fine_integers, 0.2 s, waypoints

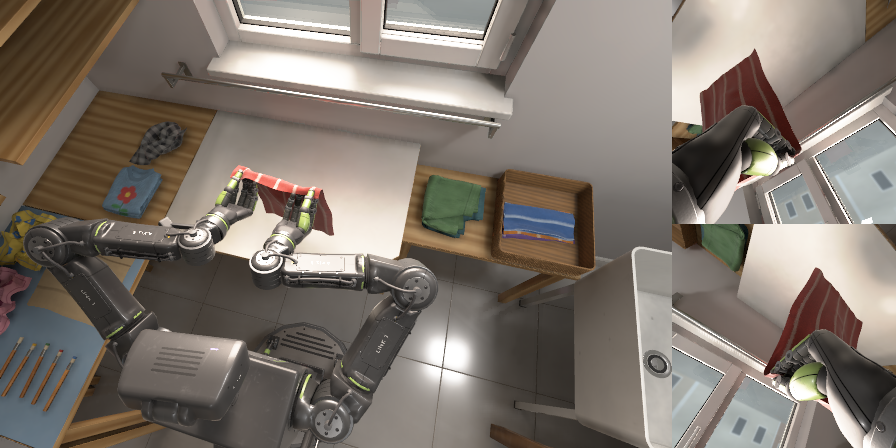R 479 -54 1181, 98 -4 20, 20 1 -98, 0, tips 17 41 125, 25 49 125, 4 46 125, -13 47 122, -28 49 109. L 492 138 1179, 98 -4 20, -20 0 98, 0, tips 12 -39 125, 20 -47 124, 4 -47 125, -13 -47 122, -27 -49 109. Base. Camera 144 -255 1887, 36 16 -92, 25 -97 -7
47922,-5423,118134,-10314,10866,-13161,0,1687,4053,12453,2464,4950,12547,414,4638,12521,-1282,4694,12166,-2760,4891,10924,49166,13841,117866,10764,10317,12693,0,1228,-3902,12527,2030,-4652,12425,371,-4749,12498,-1253,-4686,12166,-2747,-4927,10937,0,0,0

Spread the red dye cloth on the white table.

48351,-5501,118239,-10267,10831,-13289,0,1766,6301,11462,1928,3687,11983,446,4206,12248,-1280,4714,12164,-2750,4966,10923,49594,13762,117957,10764,10260,12738,51,1734,-6480,11496,1922,-3543,11931,467,-4156,12211,-1252,-4706,12164,-2745,-4948,10934,-17,1,-1
